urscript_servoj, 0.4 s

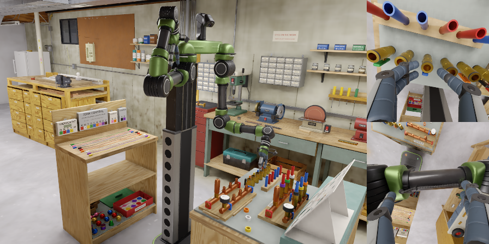R joints 69 79 130 1 110 -1, 144 -381 1643, 0 0 -100, 39 -92 0, 126, tips 0 -75 146, 12 74 147, -12 74 147. L joints 7 -5 98 40 -92 93, 436 189 962, 0 0 -100, 13 -99 0, 36, tips 0 27 145, 12 -26 147, -12 -26 147. Torso joints 839. Base. Camera 1115 -1465 1733, -61 74 -27, 77 64 3
servoj([1.1970, 1.3870, 2.2684, 0.0125, 1.9273, -0.0159]) # right
rq_move(0) # right
set_thumb([0.000, -0.075, 0.146]) # right
set_index([0.012, 0.074, 0.147]) # right
set_middle([-0.012, 0.074, 0.147]) # right
servoj([0.1136, -0.0882, 1.7170, 0.6973, -1.6078, 1.6203]) # left
rq_move(183) # left
set_thumb([0.000, 0.027, 0.145]) # left
set_index([0.012, -0.026, 0.147]) # left
set_middle([-0.012, -0.026, 0.147]) # left
set_torso([0.839])
set_base([0.000, 0.000, 0.0000])

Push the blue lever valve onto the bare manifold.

servoj([0.1089, -0.0824, 1.6542, 0.6967, -1.5610, 1.5871]) # left
rq_move(203) # left
set_thumb([0.000, 0.018, 0.143]) # left
set_index([0.012, -0.018, 0.145]) # left
set_middle([-0.012, -0.018, 0.145]) # left
set_base([0.000, 0.000, -0.0003])
